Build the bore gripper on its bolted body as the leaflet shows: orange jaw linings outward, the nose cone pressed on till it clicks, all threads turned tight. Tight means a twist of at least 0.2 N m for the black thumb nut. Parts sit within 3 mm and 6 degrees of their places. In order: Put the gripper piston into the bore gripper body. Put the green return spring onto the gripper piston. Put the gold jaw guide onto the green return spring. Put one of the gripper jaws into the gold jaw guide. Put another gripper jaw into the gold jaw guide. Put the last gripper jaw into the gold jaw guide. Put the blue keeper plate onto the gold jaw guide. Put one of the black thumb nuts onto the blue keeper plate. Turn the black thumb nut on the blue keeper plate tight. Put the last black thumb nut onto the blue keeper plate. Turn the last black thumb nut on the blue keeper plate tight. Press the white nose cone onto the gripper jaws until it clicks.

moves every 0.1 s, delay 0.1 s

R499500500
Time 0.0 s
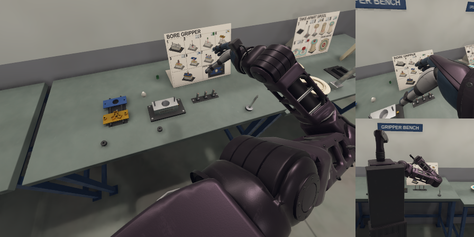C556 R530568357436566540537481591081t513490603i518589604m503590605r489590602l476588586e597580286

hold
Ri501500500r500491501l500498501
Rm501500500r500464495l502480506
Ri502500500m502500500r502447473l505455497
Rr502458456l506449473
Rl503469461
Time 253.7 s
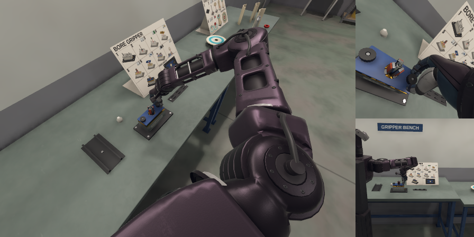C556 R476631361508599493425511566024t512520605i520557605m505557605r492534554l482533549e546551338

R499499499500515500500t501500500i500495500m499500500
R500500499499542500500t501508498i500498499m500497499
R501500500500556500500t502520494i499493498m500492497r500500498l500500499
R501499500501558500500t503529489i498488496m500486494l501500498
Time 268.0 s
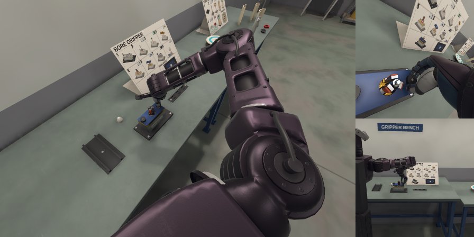C556 R476631362502599490483510598023t513518605i520554606m505554606r492534555l482533550e539552339

R500500498500501500500t503534486i498484494m499487493l501500498
R500499499500508500500m499486493r500500497
R500499499500516500500i497484494l501501498
R500499499500520500500r500500498
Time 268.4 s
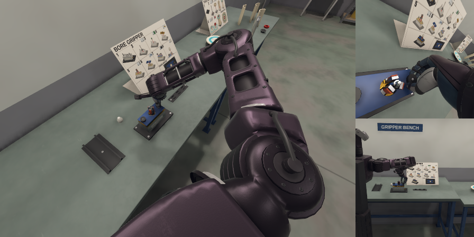C556 R476631361501599489491511599018t513522604i521553605m504553604r492534553l483533548e538552339

R501499499500521500500r500500498l500500498
R501499499500522500500e487501501
R502499499500521499500t508531487m501486494r500500498l500500498e483495501
R502499499500514499500
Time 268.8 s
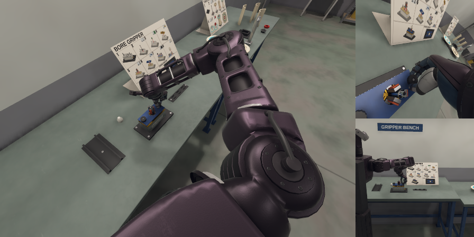C556 R476631361497599490521511597018t507523604i519552605m504554604r492534550l482533545e534553339

Rt512531487m500485493r499500498l500501498
hold
Rt514531487m499484493r500501499
Rt512526491i498489496m499487495
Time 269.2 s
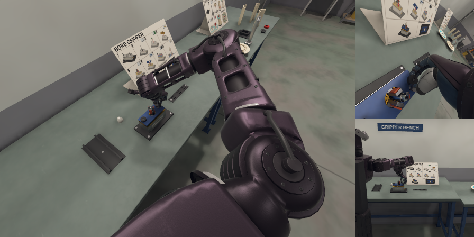C556 R476631361497599490529510595018t506523604i520551605m505554605r491534548l482534543e531552339

Rt504510498i499496499m500495498
R502499498500501500500t499499500i500501500m500501500r500499501
Rt499497500i500503500m500503500
Rt500496500i500505500m500505500
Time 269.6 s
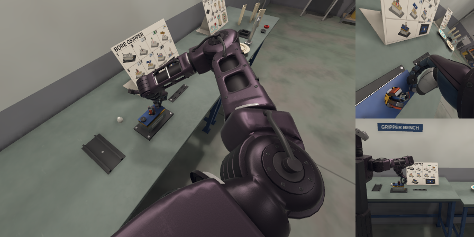C556 R477631361497599490529510595021t506521604i520553605m506555605r492534549l482534543e531552339

Rt503496500i499506500m500506500r500500503l500499503
Rt505498500i499506500m500503500
Rt505500500i500503500r500499503l500499505
Rr500500502
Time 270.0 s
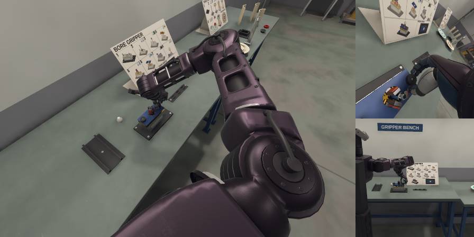C556 R477631361497599490530511595031t509517604i519560605m505561605r492533551l482533546e531552339

Rt502501500r500500502l500500503
hold
Rr500500502
hold
R499497499t501497500i500503500m500503500r500501502
R499484499500498500500
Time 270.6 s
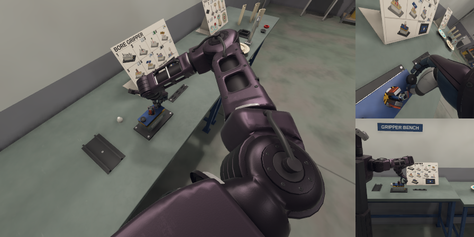C556 R477631361497599490529511595030t512518604i520560605m505560605r492533555l482533550e531552339

R499469498500494500500e505471498
R497463494500484500500e510466497
R494463491500474500500e517473496
R491468486500469500500e520483496
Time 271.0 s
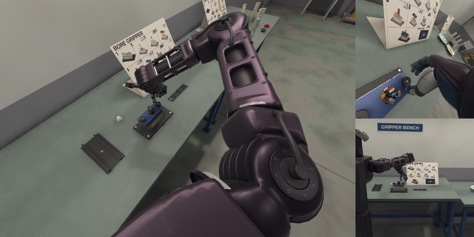C556 R476620361498599490519510598035t513516604i520563605m505563605r492534556l482533550e533542339

R487474482500468500500e517491497
R483481477500467500500e511495498
R480488474500467500500e505495499
R479499472500467500500e499499500
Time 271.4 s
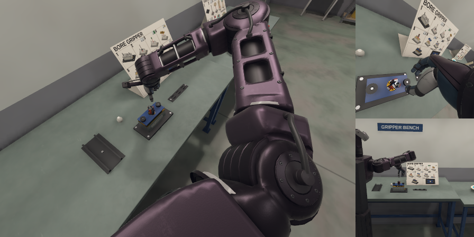C556 R471609354502599490473510596035t513515604i520563605m505563605r492534556l482533550e539538338

R480508473500468500500e495503501
R483518477500468500500e495509502
R486525481500468500500e497516503
R490531486500469500500e496519503
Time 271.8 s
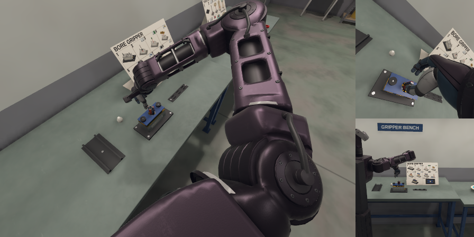C556 R463612344507599493432510573035t513515604i520563605m505563605r492534556l482533550e538539338

R493535490500472500500e497522503
R496532494499482500500e498525502
R499525497499493501500
R500516499500499501500
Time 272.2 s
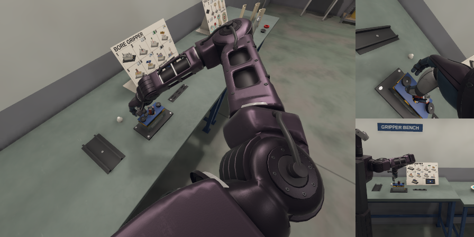C556 R460625340510599496410511542035t513515604i520563605m505563605r492534556l482533550e536547339

R500510499t500504500i500496500m500496500
R500505499i500495500
Rm500496500
Rt500503500i500495500m500496500
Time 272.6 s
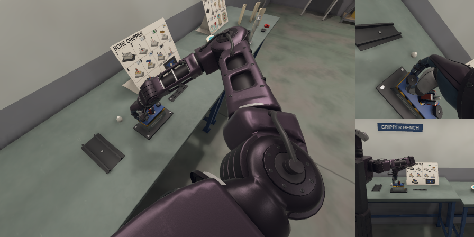C556 R460630340509599496409510541030t513518604i520560605m505561605r492534556l482533550e535551339

Rt500498500i500496500m500496500
Ri500495500m500496500
Ri500495500m500496500
Ri500495500m500496500
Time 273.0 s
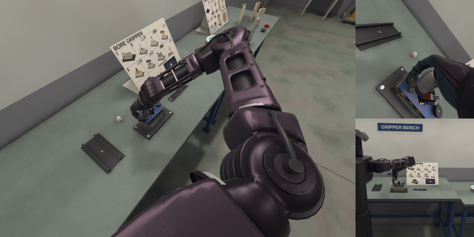C556 R460630340509600496409510541025t513517604i520555605m505556605r492534556l482533550e536551339

Ri499500500m500496500
Ri500501499m500495500
Rt500507500i499495499m500498499r500500499
Rt501518496i499489497m499493496r500500497l500500498
Rt502528491i498484495m499488494l501500498
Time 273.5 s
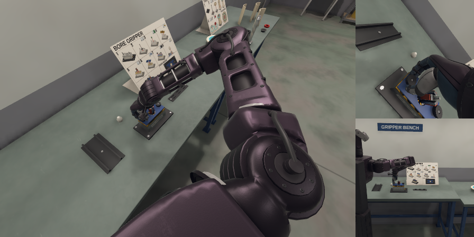C556 R460630340509600496409510541023t513518604i520553605m505552606r492534556l482533550e536551339

Rt502523492i498487495m499489495
Rt502520494i498489496m500491496r500500498l501501498
R500500499500507500500r499500498l500500498
R500500499500516500500i497488496r499500498l500500498
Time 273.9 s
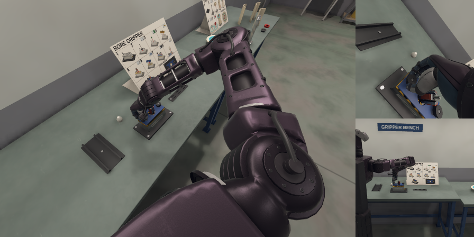C556 R460630340509600496409510541019t513520604i521551605m505552605r492534553l483533547e536551339

R500500499500520499500r500500498l500500498
R500500499500521499500
R501500500500521500500t507523493i498487495m499488495r500500498l500501498
R501499500500521500500t509526491i497486494m499486494r500500498e493504500
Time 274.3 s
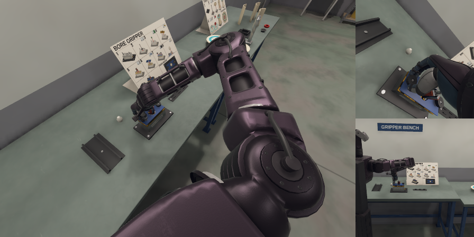C556 R460630340508599493423511563019t508520604i520551605m505553605r492534550l482534545e535554340

R501500500500521500500t511529489i497485493m499485493r500501498
R500500499501520500500i497484493l500501499
R500499498501514499500t513529489m500487494
R500499498r499501499
